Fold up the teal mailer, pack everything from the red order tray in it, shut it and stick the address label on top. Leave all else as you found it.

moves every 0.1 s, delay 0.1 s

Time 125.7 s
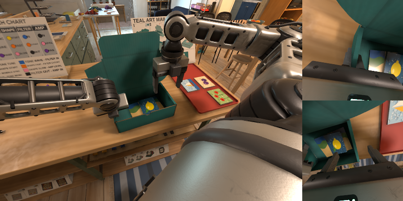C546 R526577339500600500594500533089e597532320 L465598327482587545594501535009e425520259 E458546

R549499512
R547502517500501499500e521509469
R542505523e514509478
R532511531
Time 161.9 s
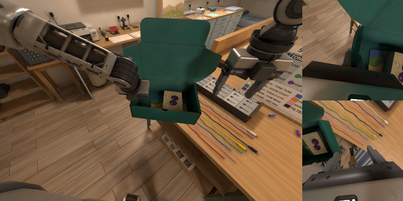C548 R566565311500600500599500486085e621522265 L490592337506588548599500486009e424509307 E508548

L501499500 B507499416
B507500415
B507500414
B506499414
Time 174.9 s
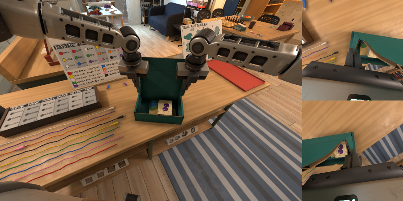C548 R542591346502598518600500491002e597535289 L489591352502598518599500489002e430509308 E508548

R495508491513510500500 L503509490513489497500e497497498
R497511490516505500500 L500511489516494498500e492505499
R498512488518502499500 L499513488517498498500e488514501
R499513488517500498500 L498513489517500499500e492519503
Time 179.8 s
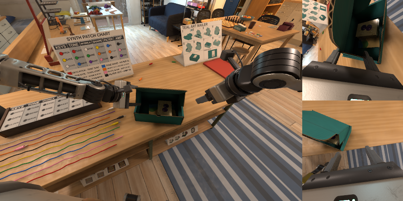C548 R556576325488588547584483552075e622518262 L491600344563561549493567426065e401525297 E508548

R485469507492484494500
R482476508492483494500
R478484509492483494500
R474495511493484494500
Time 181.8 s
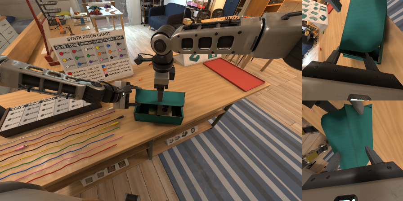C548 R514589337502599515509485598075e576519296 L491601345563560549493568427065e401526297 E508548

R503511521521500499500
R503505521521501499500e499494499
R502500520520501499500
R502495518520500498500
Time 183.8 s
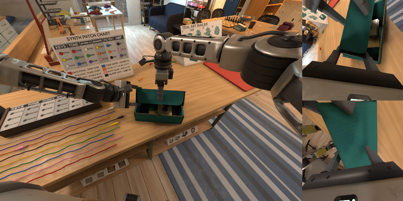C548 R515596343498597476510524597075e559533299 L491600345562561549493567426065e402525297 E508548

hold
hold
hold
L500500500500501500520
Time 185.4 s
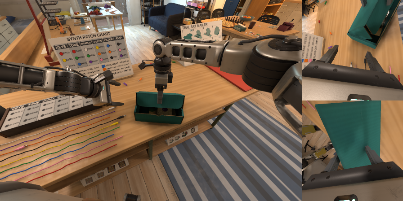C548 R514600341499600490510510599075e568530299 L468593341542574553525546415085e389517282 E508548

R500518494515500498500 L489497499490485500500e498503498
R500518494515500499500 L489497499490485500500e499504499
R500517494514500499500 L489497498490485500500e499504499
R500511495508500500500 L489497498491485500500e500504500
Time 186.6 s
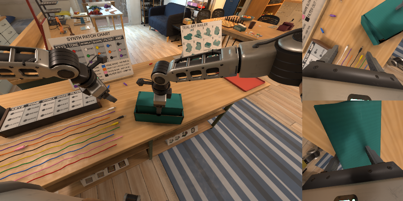C548 R514609338502598520510480597076e573527298 L458590339517589541567521428085e388521282 E508548

hold
R499501492493500501524
R499501486487500502500
R499504489484500502500
R500507493483500501500
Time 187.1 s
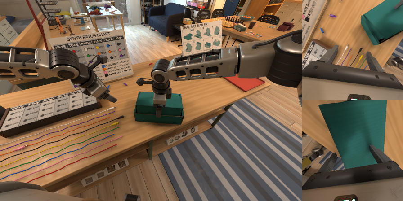C548 R514609335501600509510491599100e573529298 L458590339517589541566521428085e388521282 E508548

R500510496483500501500
R500511498484500502500
R500508499490500501500
R500505499496500500500
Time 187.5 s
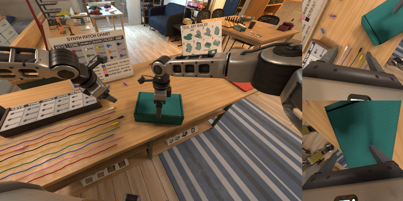C548 R514611334498599487510514599099e568535299 L458590339517589542566521428085e388521282 E508548

hold
hold
E509498
E533494
E565489
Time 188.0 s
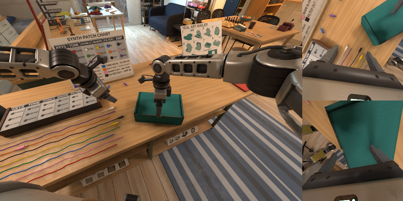C548 R516611334499599486512514598099e569535298 L460590340518589541565521427085e389521284 E509548

E594484
E608481
E603482
E578487
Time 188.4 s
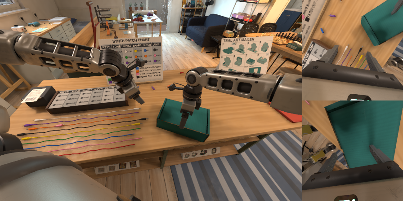C544 R554613321494599488548514587099e590537268 L504591348532589532533521408085e418523322 E531544

hold
hold
hold
hold
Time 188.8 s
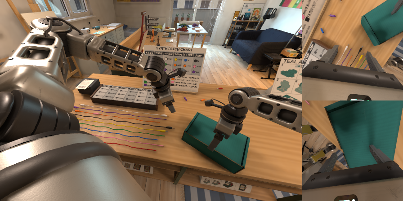C542 R572613309491599489565514575099e596537249 L528592345538589524513521403085e439523338 E543542

hold
hold
hold
R507484495503501497500 L479502508504499502460e479513493
R516465491508504493500 L457504515508499504460
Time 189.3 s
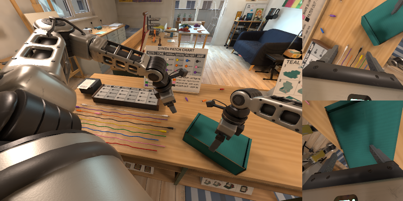C542 R572611307493599491565511575100e597535247 L525593346537589526513523404067e435525337 E543542

R526457487508514493500e524465472 L446504517510499505463
R531463482504524496500e521470470 L447503516510499505500
R536472481502531498500e518477471 L448504517510499505500
R536477481500535499500 L448504517510499505500
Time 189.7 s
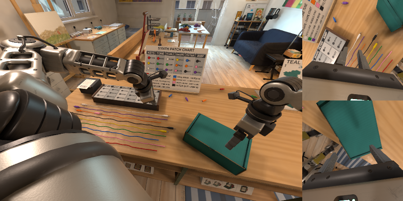C542 R585595301500600501586500551100e607522234 L502594353530587540512538408030e415535324 E543542

R535480480500536500500 L447504516510498505500
R533482481500534500500 L448503517510498505500
R521489488499521500500 L448503517510499505500
R508496496499507500500 L448504517510499505500
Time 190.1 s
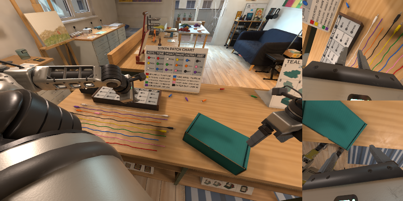C542 R598588294500600500600500508100e612518224 L480595361523582553511552415030e400543305 E543542

L447504517510499505500
R500501500500500500500 L448503517510498505500
L448502516510498505500e488502460
L448502516510499505500e491503462
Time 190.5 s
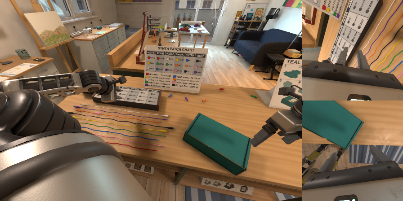C542 R599588293500600500600500507100e612518224 L457596368517574565508564424030e393544287 E543542

R499500500 L447503516510499504500
L448503516510499504500
L448502516510498505500e498500478
L448502516510498505500e499501482
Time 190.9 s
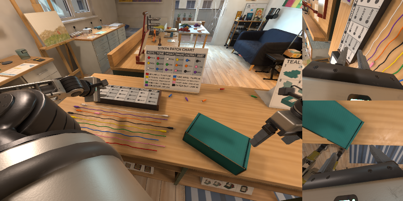C542 R598588293500600500600500507100e612518224 L435597375511565575504575434030e391543274 E543542

L448502516510499504500e500503486
L448503516510499505500
L448502516510498505500
L448502516510498504500
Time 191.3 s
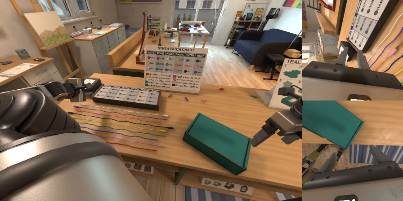C542 R598588293500600500600500507100e612518224 L415598381506555583500583445030e391544270 E543542

L448502515510499504500
L449503516510499505500
L454509519509499505500
L462517522508499504500
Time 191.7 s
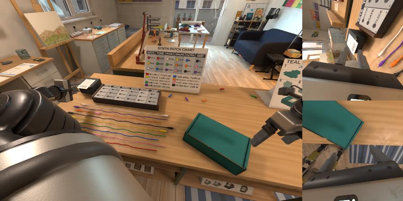C542 R598588293500600500600500507100e612518224 L391601389501541591495591459030e392549273 E543542

L479530526505499502500
L495537526
L502525518
hold
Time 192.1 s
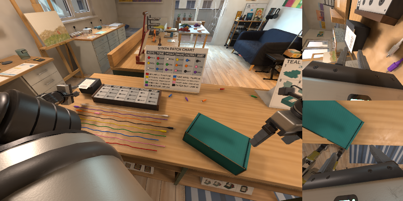C542 R598588293500600500600500507100e612518224 L385613399500537593493593463030e397560284 E543542

hold
L501500499
hold
hold
L502502510
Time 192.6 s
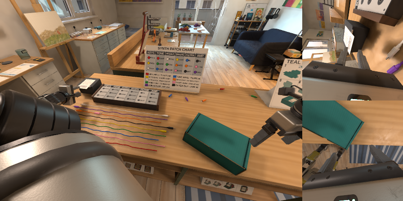C542 R598588293500600500600500507100e612518224 L386613399500537593493593463030e397560284 E543542

L504503521
L504503526
L503503523500499500500
L502502513
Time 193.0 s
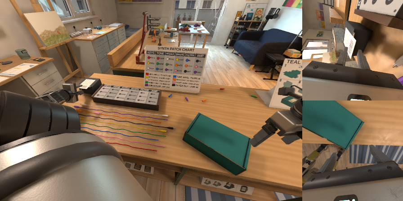C542 R598588293500600500600500507100e612518224 L387614406500537593493593463030e399561291 E543542

L501501504
hold
hold
L500500500500500500470
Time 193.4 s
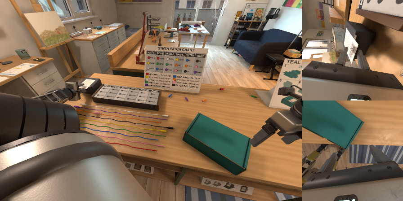C542 R598588293500600500600500507100e612518224 L387615409499537593494593463030e401562295 E543542

hold
hold
hold
L499506498
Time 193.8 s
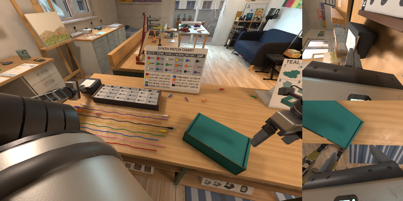C542 R598588294500600500600500507100e612518224 L387613410499535594494593465000e401562295 E543542

L498500496
L498491493497500501500
L497481489496500501500
L498473487496500500500
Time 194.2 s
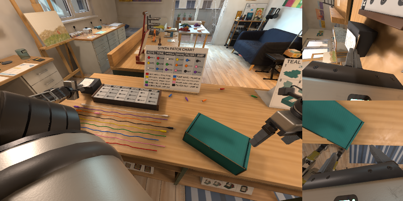C542 R598588293500600500600500507100e612518224 L387609407498538592493592462000e398557291 E543542

L498471486494500501500
L498471485494500501500
L498471484494501501500
L496473484494500501500
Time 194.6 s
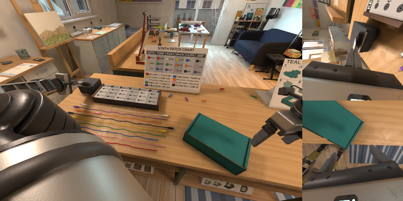C542 R598588293500600500600500507100e612518224 L386596400498546589492588454000e393538287 E543542

L498484491496500501500
L499495497
hold
hold
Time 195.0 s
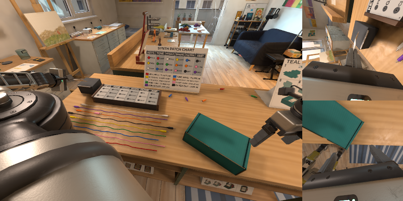C542 R598588293500600500600500507100e612518224 L385592398498549587491587451000e393530287 E543542

L500500500
hold
R501502504500506500460 L514500500500501500500
R501505512500516500460e494500512 L540500498500503500500
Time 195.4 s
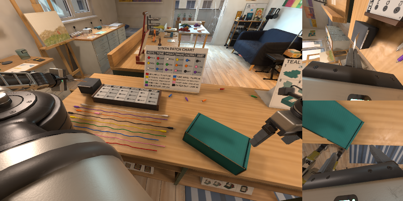C542 R599588294500600500600500504094e612518225 L387592398498549587491587451000e393531286 E543542

R501508518500523500460e491502518 L558500497500504500500
R501509521500526500460e490504519 L564500498500504500500e499525493
R501509520500526500460 L564500498500504500500e501526498
R501508520500526500475 L564500497500505500500e503522505
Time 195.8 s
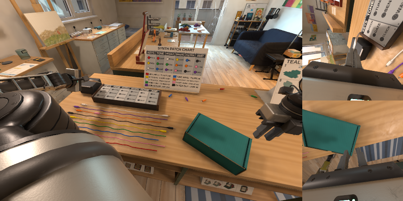C542 R599592302500600500595500468014e608520233 L414592397503549587488587452000e392541283 E543542

R502509520501526500500 L564501497500505499500e505518512
R502509520501525500500 L565501498500505499500e507516518
R501507515500519500500 L565500497500505500500
R500503507500510500500 L564500496500504500500
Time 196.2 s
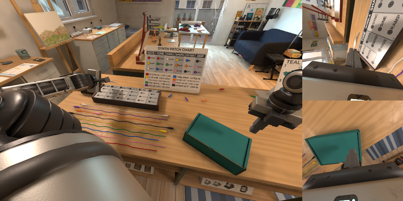C542 R600595310500600500578500437000e603523240 L441592395509549587485587453000e395548291 E543542

R500500502 L563500495500504500500
L563499495500505500500e518483545
L563499493500505500500e523470551
L564501489500505500500e530471552
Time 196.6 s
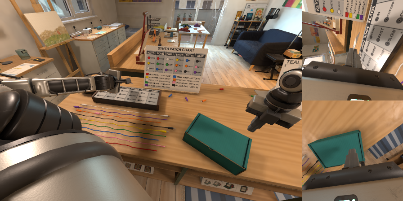C542 R600595311500600500576500435000e603523240 L469592393515548586482587454000e403542309 E543542

L563501485500505499500e534481547
L562501483500505499500e538490542
L561501480500505500500e543494538
Re500500500 L559501477500504500500e545498535
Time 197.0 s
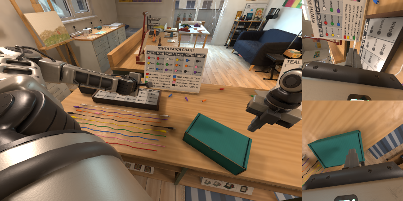C542 R600595311500600500576500435000e603523240 L496592385521548585479587456000e419535328 E543542

L558500474500504500500
L557501471500505500500
L555500468501505500500
L552501464500505500500e554502518
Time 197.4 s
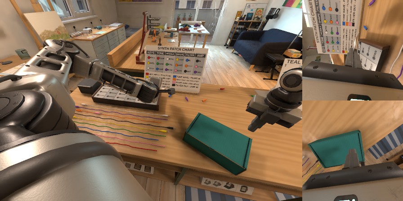C542 R600595311500600500576500435000e603523240 L520592373527547584477588458000e441536339 E543542

L550501460500505499500e556504513
L547501457500505499500e557506508
L544502454500505500500e558509503
L542501453500504500500e558511498
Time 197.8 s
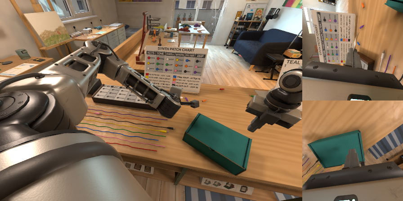C542 R600595311500600500576500435000e603523240 L538593357532547582475588459000e459538343 E543542

L541501452500504500500e561509492
L541502451501504500500e561507488
L540502451501505500500e558510482
L540501451500505500500e553511478
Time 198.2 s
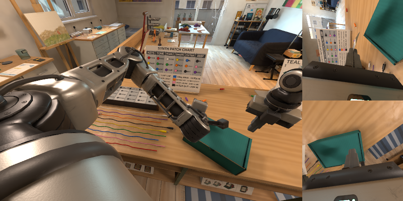C542 R600595311500600500576500435000e602523240 L558594333538546580472588462000e491543338 E543542

R500500500 L540501450500505500500e550512474
L541501450500504500500e549512469
L531501461500503500500e536508474
L515501481
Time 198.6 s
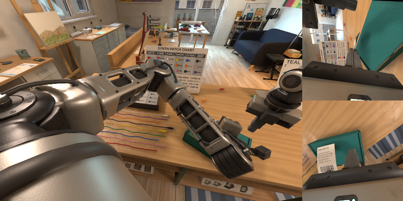C542 R600596311500600500576500435000e602523241 L574594313542546578470588464000e510548327 E543542

hold
hold
hold
hold
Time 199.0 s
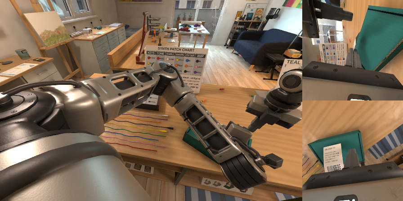C542 R600596311500600500576500435000e603523240 L575594312543546578470588464000e511548326 E543542

L499509500
L498518499
L497521496
R498501502 L495518494
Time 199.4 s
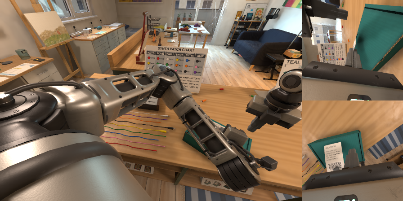C542 R600596311500600500576500435000e603523240 L574600312543546578470588464000e511551325 E543542

R486507512 L495516493
R472514523 L495515494
R466519528 L495514496
R469522526 L496513497
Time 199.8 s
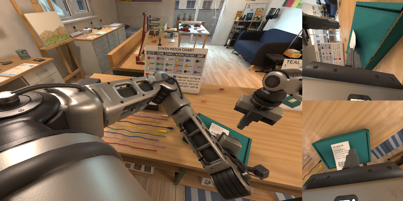C542 R590601319500600500576500435000e595528249 L572607309543546578470588464000e512556323 E543542

R479530517 L498513496
R490536508 L498513496
R498530503e491517507 L499508498
R500519501 Le502497500
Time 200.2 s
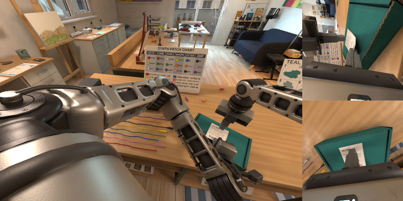C542 R584614323500600500576500435000e588538255 L571612308543546578470588464000e512559321 E543542

R500508500
hold
hold
hold
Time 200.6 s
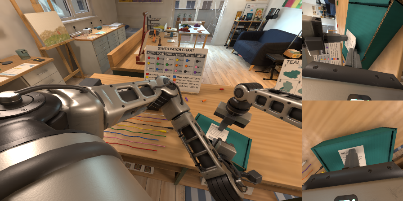C542 R585615324500600500576500435000e588538255 L571612308543546578470588464000e512558322 E543542

L500498500500501500514
L500497499
L499497499
R500506500 L499496498
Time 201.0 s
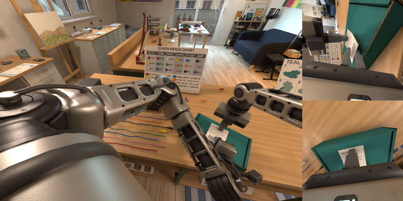C542 R585615324500600500576500435000e588538255 L571611308543546577470588465014e512558322 E543542

L493493493
L485492489499499501500
L474491501494499505500
R500504500 L466491520489500509500
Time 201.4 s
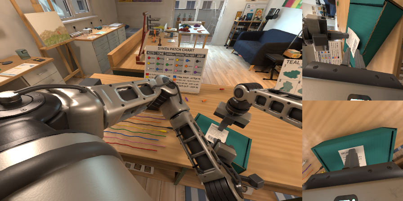C542 R585615324500600501576500435000e588538255 L567608305543548577468587463014e512557322 E543542

R499496499499499500500 L463491534486500512500
R498488498499498500500 L463492538485500513500e445472536
R493487491500493500500 L463490539486500513500e442470529
R487493484500488500500 L464489539486500512500e438472522
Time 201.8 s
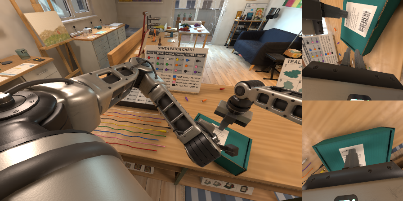C542 R583611322500600500579500439000e590535253 L549603320531571563453569445014e487545339 E543542

R487501483500487500500 L467488540485499512500e438474515
R489507486500489500500 L468487541485499512500e441477508
R494511492 L469486541486500512500e449480502
R498513497 L471487538487500511500e459484499
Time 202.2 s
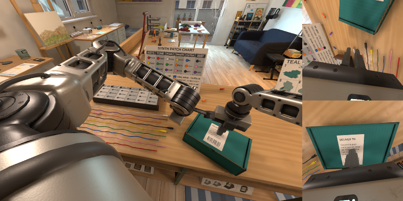C542 R578613316501600500587500452000e594533250 L534597338516587546443546432014e462536343 E543542

R500509500500500501500 L482492524492500507500
R500502500
R499494499500499500500 L500500501
R497486497499497500500 L501500500500500500500
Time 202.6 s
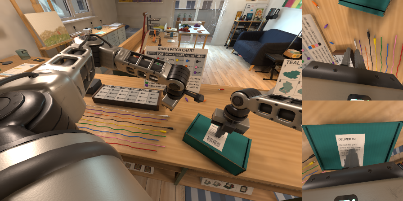C542 R578615316500600500588500452000e594534250 L530596344511591539440537429014e456534343 E543542

R491486490500492500500
R486495484500488500500
R487503484500488500500
R490508488500490500500
